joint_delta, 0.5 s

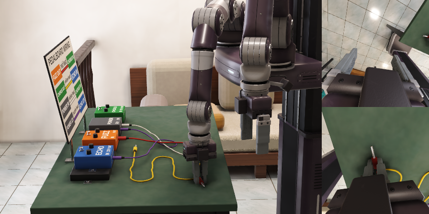R joints -58 75 11 79 1 15 -33, 283 171 12, 0 1 -100, 100 0 0, 13. L joints 60 26 19 109 0 26 -60, 235 499 249, 0 0 -100, 0 -100 0, 94. Torso joints 848. Base. Camera 686 1648 703, -18 -94 -28, -98 20 -3

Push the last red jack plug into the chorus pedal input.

R514423518573501485515488 L500499500501500500501500 B500500500
